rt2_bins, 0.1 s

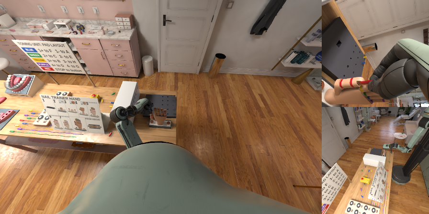R 541 19 1050, -1 -58 -81, 95 -26 17, 0, tips 20 49 148, 22 65 150, 8 54 76, -14 52 68. Base. Head -6 55. Camera 102 -8 1722, 57 -6 -82, -10 -99 0

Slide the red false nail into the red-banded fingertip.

0 128 128 128 128 128 128 255 128 128 128 128 128 128 128 128 128 128 128 128 128 128 128 128 128
